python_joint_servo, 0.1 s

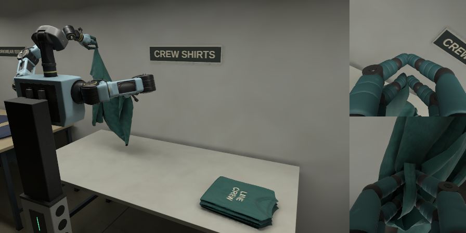R joints 98 46 -111 99 118 -1 -148, 618 -38 495, 59 75 -28, -75 39 -53, 0, tips 18 -4 131, 19 10 133, -19 8 132, -19 -6 131. L joints 128 42 -85 94 -112 73 -7, 602 164 826, 93 -6 -36, 13 -86 49, 0, tips 19 4 131, 19 -4 133, -19 -7 133, -19 5 132. Torso joints 930. Base. Camera -858 -1077 865, 87 38 -30, 40 -92 -2
right.servo_j([1.713, 0.810, -1.929, 1.732, 2.053, -0.019, -2.588])
right.gripper.move(0.000)
right.move_thumb(0.018, -0.004, 0.131)
right.move_index(0.019, 0.010, 0.133)
right.move_middle(-0.019, 0.008, 0.132)
right.move_ring(-0.019, -0.006, 0.131)
left.servo_j([2.236, 0.735, -1.482, 1.638, -1.949, 1.279, -0.118])
left.gripper.move(0.000)
left.move_thumb(0.019, 0.004, 0.131)
left.move_index(0.019, -0.004, 0.133)
left.move_middle(-0.019, -0.007, 0.133)
left.move_ring(-0.019, 0.005, 0.132)
torso.move(0.930)
base.move(0.000, 0.000, 0.000)

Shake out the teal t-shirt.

right.servo_j([1.789, 0.847, -1.921, 1.731, 1.998, -0.147, -2.602])
right.move_thumb(0.018, 0.024, 0.112)
right.move_index(0.019, -0.032, 0.101)
right.move_middle(-0.019, -0.032, 0.101)
right.move_ring(-0.019, 0.032, 0.102)
left.servo_j([2.220, 0.770, -1.477, 1.648, -1.936, 1.300, -0.052])
left.move_thumb(0.019, -0.022, 0.113)
left.move_index(0.019, 0.036, 0.099)
left.move_middle(-0.019, 0.035, 0.098)
left.move_ring(-0.019, -0.036, 0.099)
